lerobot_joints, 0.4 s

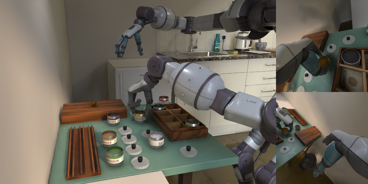R joints 83 81 -49 115 80 -62 14, 660 -417 1052, 1 0 -100, 94 34 1, 119, tips 21 -14 152, 30 130 154, 6 130 155. L joints 70 25 -54 103 45 -71 9, 701 -66 830, 1 0 -100, -65 76 0, 30, tips 21 -21 153, 22 -91 155, 9 -54 91. Torso joints 443. Base. Camera 940 857 1196, -23 -93 -28, -97 25 -1
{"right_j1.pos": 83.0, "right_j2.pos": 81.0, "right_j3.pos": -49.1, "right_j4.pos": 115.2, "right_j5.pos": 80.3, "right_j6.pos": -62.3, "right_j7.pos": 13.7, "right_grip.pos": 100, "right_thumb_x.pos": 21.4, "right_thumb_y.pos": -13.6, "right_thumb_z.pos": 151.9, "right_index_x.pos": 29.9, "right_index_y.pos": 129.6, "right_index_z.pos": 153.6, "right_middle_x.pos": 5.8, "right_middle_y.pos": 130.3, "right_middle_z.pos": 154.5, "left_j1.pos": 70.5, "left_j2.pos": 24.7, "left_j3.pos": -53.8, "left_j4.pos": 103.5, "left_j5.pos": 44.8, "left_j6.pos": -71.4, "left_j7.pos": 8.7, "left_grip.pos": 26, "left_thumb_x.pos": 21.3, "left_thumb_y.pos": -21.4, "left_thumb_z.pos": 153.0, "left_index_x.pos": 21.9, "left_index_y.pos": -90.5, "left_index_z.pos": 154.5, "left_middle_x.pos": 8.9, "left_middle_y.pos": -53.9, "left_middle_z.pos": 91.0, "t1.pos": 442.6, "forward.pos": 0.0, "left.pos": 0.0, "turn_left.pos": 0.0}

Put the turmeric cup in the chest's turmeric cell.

{"right_j1.pos": 83.0, "right_j2.pos": 81.1, "right_j3.pos": -49.1, "right_j4.pos": 115.3, "right_j5.pos": 80.3, "right_j6.pos": -62.3, "right_j7.pos": 13.7, "right_grip.pos": 100, "right_thumb_x.pos": 21.2, "right_thumb_y.pos": -13.5, "right_thumb_z.pos": 151.9, "right_index_x.pos": 30.0, "right_index_y.pos": 129.5, "right_index_z.pos": 153.6, "right_middle_x.pos": 5.7, "right_middle_y.pos": 130.2, "right_middle_z.pos": 154.5, "left_j1.pos": 71.9, "left_j2.pos": 24.9, "left_j3.pos": -53.0, "left_j4.pos": 105.2, "left_j5.pos": 46.0, "left_j6.pos": -73.8, "left_j7.pos": 9.6, "left_grip.pos": 12, "left_thumb_x.pos": 22.0, "left_thumb_y.pos": -31.7, "left_thumb_z.pos": 152.2, "left_index_x.pos": 22.9, "left_index_y.pos": -80.5, "left_index_z.pos": 153.5, "left_middle_x.pos": 8.9, "left_middle_y.pos": -53.4, "left_middle_z.pos": 84.3, "t1.pos": 442.7, "forward.pos": -0.1, "left.pos": 0.0, "turn_left.pos": 0.0}
